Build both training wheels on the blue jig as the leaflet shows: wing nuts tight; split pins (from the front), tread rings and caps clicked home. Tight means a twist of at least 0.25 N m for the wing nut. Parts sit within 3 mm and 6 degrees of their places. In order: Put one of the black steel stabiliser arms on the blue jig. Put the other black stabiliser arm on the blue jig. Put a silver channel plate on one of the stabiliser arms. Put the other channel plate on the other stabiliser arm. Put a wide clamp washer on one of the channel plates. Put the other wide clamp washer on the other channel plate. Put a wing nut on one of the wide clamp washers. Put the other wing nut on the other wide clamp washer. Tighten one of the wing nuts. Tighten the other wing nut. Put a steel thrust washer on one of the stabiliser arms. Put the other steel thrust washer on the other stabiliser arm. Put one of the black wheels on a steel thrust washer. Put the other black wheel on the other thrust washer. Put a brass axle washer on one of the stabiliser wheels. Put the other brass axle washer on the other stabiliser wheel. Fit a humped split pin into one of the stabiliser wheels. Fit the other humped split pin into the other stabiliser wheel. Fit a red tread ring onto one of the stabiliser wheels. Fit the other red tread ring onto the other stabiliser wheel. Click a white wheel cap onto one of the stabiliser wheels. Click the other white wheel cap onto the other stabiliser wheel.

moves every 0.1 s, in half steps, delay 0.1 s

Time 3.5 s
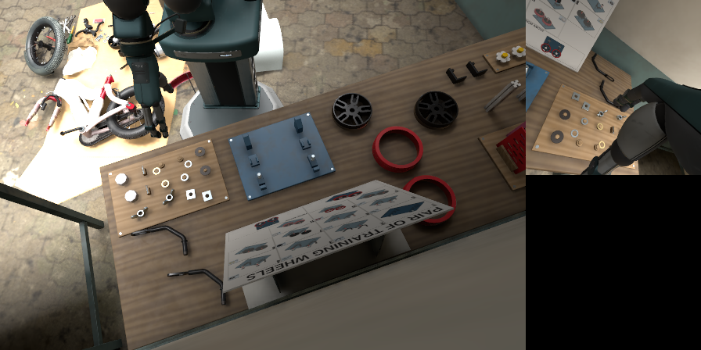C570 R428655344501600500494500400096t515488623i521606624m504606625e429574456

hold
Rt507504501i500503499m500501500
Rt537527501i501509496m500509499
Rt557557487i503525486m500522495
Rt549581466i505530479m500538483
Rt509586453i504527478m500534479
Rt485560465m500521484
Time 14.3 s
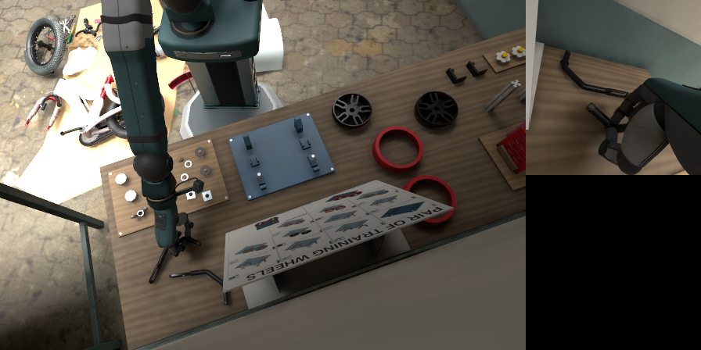C570 R432698277523597491467499405000t518535605i518556608m506544563e427597380

R566444557483508482500
R578464566480508477500
R583476571479508473500
R585480573480506471500
R585480571482502472500
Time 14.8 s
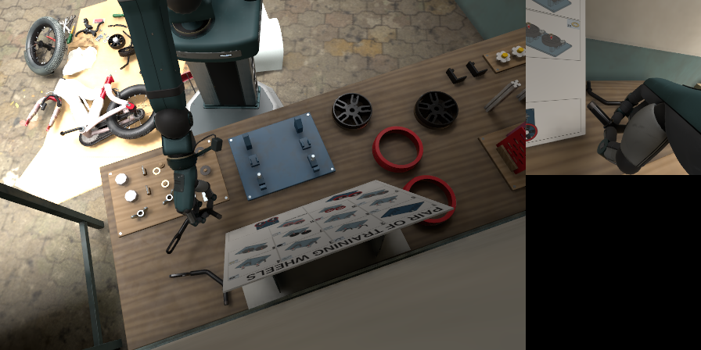C570 R451686292540588473460490409001t519535605i518556608m506545563e432585396

R587480572482500470500
R587482572482500468500
R587482572485498466500
R587482570487496465500t501510496i503487491
R588482568487492465500
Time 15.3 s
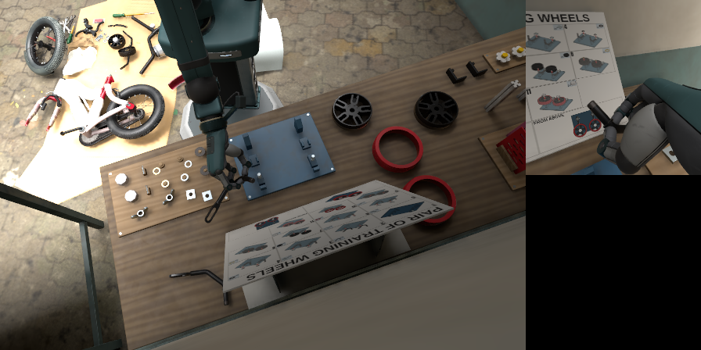C570 R473680310562568461456488411001t519535605i518556608m506545563e437580407

R586484567490490463500
R584484567490490463500
R582484565491488463500
R583484563493486464500
R581486560496484462500
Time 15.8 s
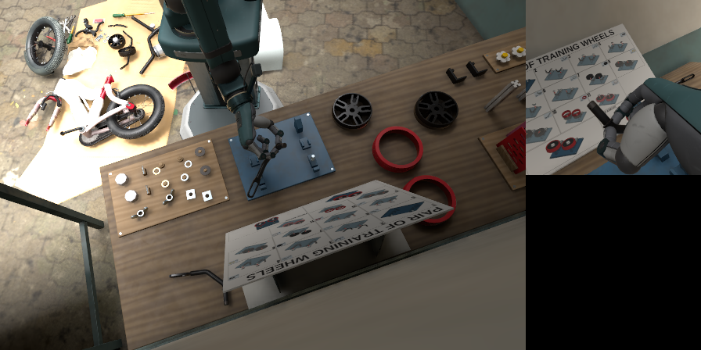C570 R495674327583540461461493408001t519535605i518556608m506545563e443580410

R579486560498484463500
R563490548500486471500
R533494526
R513498507
R504500501
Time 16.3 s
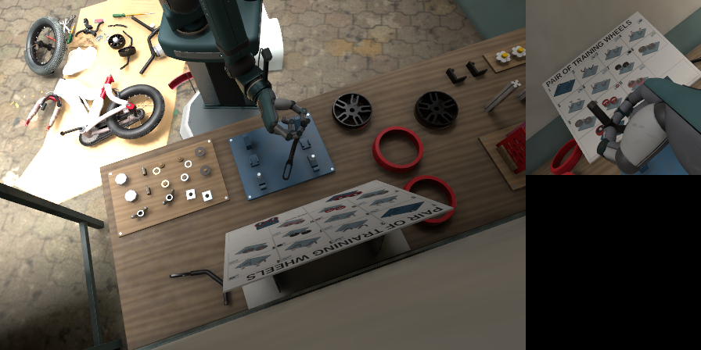C570 R509671338593519470469500405001t519535605i519556608m506545563e450582408

hold
hold
Rt499510496i503487490
R500496500
R500488500e500490498
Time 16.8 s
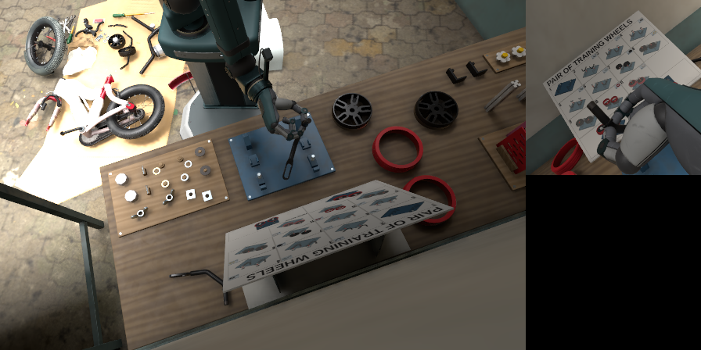C570 R509671338593520470469500405001t519535605i519556608m506545563e450582408

R500478500e503478497
R500468500e503470497
R500462500e500464498
R498454500e500458502
R498448500e497452505
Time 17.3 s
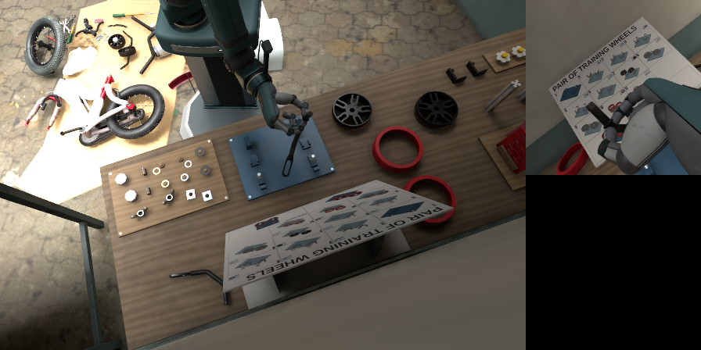C570 R510663338593519470469500405001t518535605i519556608m506545563e450576408

R500444500e494450509
R500446502e496452507
R500452500498500500500e500456502
R500456500e500458500
R500460500e500460498
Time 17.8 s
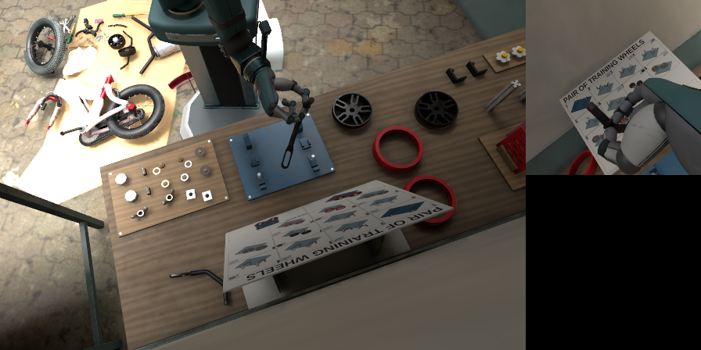C570 R509650338593519470469499405001t518535605i519556608m506545563e449563410

R500460502e500460498
R498458500e500458500
R500456500e500458500
R500454500e500456502
R500456500e500456500
